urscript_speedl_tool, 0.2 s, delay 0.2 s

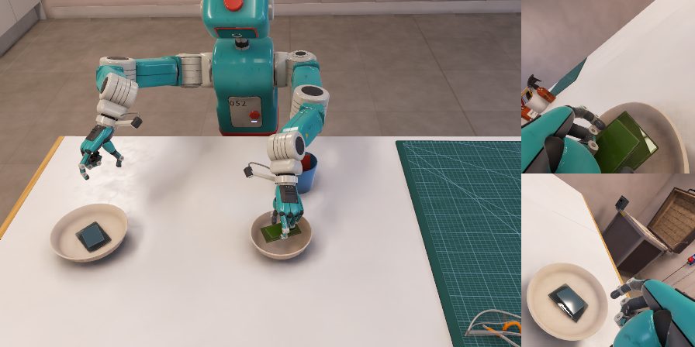R -330 583 707, 10 95 -29, -72 -13 -69, 40, tips 10 -3 76, 10 65 77, 4 29 49, -7 27 43, -14 25 39. L 13 663 611, -22 95 -24, -25 18 95, 28, tips 11 -6 73, 10 -56 73, 4 -30 42, -6 -29 37, -15 -27 34. Camera 1501, -2 65 76, 100 3 0

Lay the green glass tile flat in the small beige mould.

speedl(in_tool([0.000, 0.000, 0.000, 0.00, 0.00, 0.00]), a=5) # right
rq_move(95) # right
set_thumb([0.000, 0.000, 0.000]) # right
set_index([0.000, 0.000, 0.000]) # right
set_middle([0.000, 0.000, 0.000]) # right
set_ring([0.000, 0.000, 0.000]) # right
set_little([0.000, 0.000, 0.000]) # right
speedl(in_tool([-0.001, 0.001, 0.003, 0.00, 0.00, 0.00]), a=5) # left
rq_move(206) # left
set_thumb([0.000, 0.000, 0.000]) # left
set_index([0.000, 0.000, 0.000]) # left
set_middle([0.000, 0.000, 0.000]) # left
set_ring([0.000, 0.000, 0.000]) # left
set_little([0.000, 0.000, 0.000]) # left
